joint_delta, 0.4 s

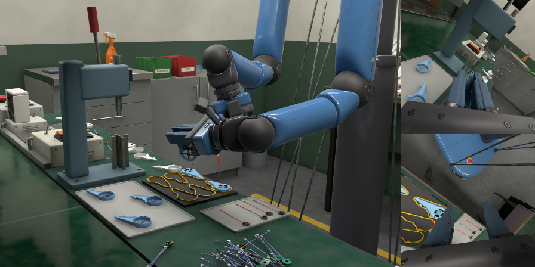R joints -43 6 100 21 -109 -27, 305 98 120, -27 20 -94, -93 20 31, 52. L joints 21 -6 91 82 -75 112, 497 146 165, 57 -81 -16, -70 -58 41, 16. Torso joints 718. Base. Camera 740 1178 426, -28 -93 -24, -96 28 1

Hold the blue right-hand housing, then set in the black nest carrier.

R615424500718540795500 L460471483780425483494 B500500500
